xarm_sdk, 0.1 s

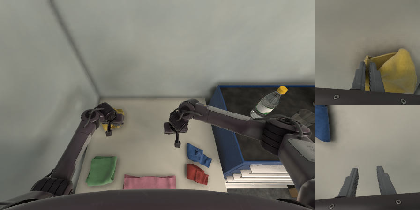R 473 -85 899, 20 1 -98, -8 100 0, 34. L 537 236 875, 22 0 -98, 1 100 0, 7. Base. Head 0 54. Camera 129 1 1641, 58 0 -82, 0 -100 0
right.set_servo_cartesian([473.5, -85.3, 898.8, -179.8, 11.6, -175.3])
right.set_gripper_position(260)
left.set_servo_cartesian([537.1, 235.7, 874.5, 179.9, 12.5, 179.4])
left.set_gripper_position(52)
base.move(0.0, 0.0, 0.0)
head.move(0.0, 54.4)

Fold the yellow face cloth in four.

right.set_servo_cartesian([473.7, -85.2, 898.6, -179.9, 11.6, -175.3])
left.set_servo_cartesian([536.7, 221.6, 904.3, 179.9, 14.4, 179.5])
left.set_gripper_position(58)
base.move(0.1, 0.0, 0.0)
